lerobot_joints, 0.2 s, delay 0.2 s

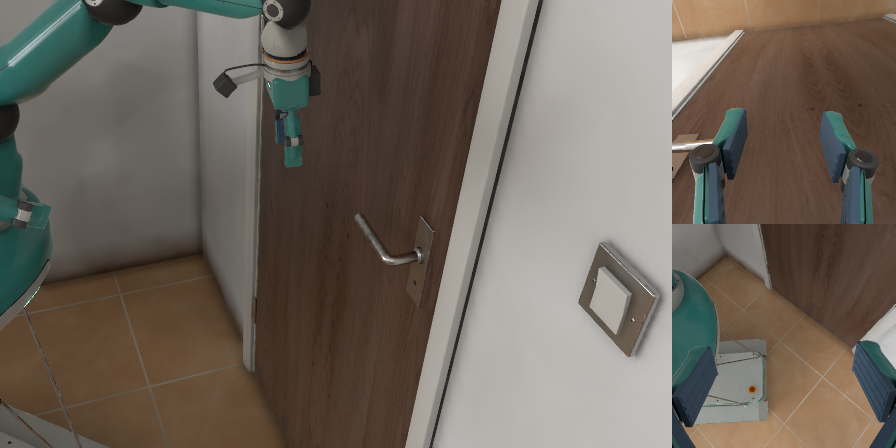R joints 4 9 82 31 91 88, 435 -162 1230, 1 78 -63, 100 -3 -2, 96. L joints -5 37 50 -22 91 40, 586 267 1109, 6 3 -100, -60 80 -2, 55. Torso joints 532. Camera 998 -710 1779, -25 75 -61, 92 37 8
{"right_j1.pos": 3.9, "right_j2.pos": 8.9, "right_j3.pos": 82.0, "right_j4.pos": 31.0, "right_j5.pos": 90.7, "right_j6.pos": 88.2, "right_grip.pos": 100, "left_j1.pos": -4.6, "left_j2.pos": 36.8, "left_j3.pos": 50.4, "left_j4.pos": -21.8, "left_j5.pos": 90.6, "left_j6.pos": 40.1, "left_grip.pos": 57, "t1.pos": 531.5}

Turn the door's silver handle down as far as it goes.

{"right_j1.pos": 3.9, "right_j2.pos": 8.9, "right_j3.pos": 81.9, "right_j4.pos": 31.0, "right_j5.pos": 90.8, "right_j6.pos": 88.2, "right_grip.pos": 100, "left_j1.pos": -13.7, "left_j2.pos": 48.6, "left_j3.pos": 41.7, "left_j4.pos": -41.2, "left_j5.pos": 90.2, "left_j6.pos": 11.6, "left_grip.pos": 57, "t1.pos": 531.5}
